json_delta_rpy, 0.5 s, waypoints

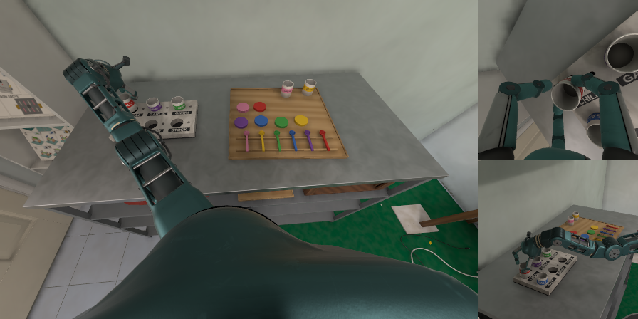R 756 325 91, 47 9 -88, -87 -13 -48, 43, tips 0 -21 148, 29 17 152, -31 18 152. Base. Camera 98 -15 496, 53 -11 -84, -21 -98 0

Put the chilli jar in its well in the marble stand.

{"arm": {"position": {"x": -0.4, "y": 0.6, "z": -12.8}, "grip": 0.19, "thumb": {"thumb_x": 0.0, "thumb_y": 0.0, "thumb_z": -0.1}, "index": {"index_x": -18.0, "index_y": -10.4, "index_z": -7.0}, "middle": {"middle_x": 18.0, "middle_y": -10.4, "middle_z": -6.9}}}
